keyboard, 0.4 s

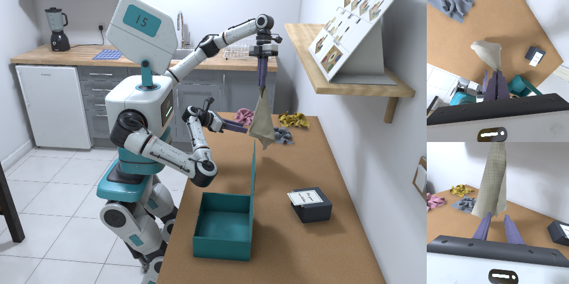R 133 671 1406, 87 38 31, 34 0 -94, 38. L 213 481 1463, -3 95 -31, 64 -22 -74, 3. Base. Camera 1673, 0 47 88, 100 0 0

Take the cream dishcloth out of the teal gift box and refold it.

R> d21 f9 w9 L> z2
